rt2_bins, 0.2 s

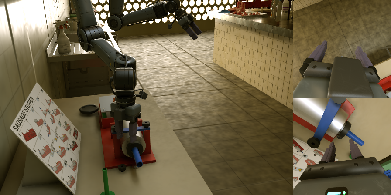R 368 -556 134, -2 -6 -100, 98 -22 0, 46. L 466 275 347, 64 6 -77, -3 -99 -10, 94. Base. Camera 748 -1402 643, -31 88 -37, 95 32 -4

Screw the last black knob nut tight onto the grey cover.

0 117 119 96 137 127 122 131 128 128 128 128 128 128 0 128 128 128
